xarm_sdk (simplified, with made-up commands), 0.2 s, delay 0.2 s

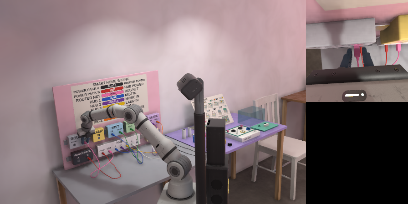R 768 -229 954, 34 -27 -90, -63 -78 0, 26. Base. Camera -231 1455 1691, 27 -93 -25, -96 -26 -6
arm.set_servo_cartesian([768.1, -228.8, 953.6, -179.9, -26.0, -38.8])
arm.set_gripper_position(199)
base.move(0.0, 0.0, 0.0)

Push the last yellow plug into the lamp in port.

arm.set_servo_cartesian([739.3, -224.2, 975.6, -179.9, -26.0, -36.3])
base.move(0.1, 0.0, 0.0)
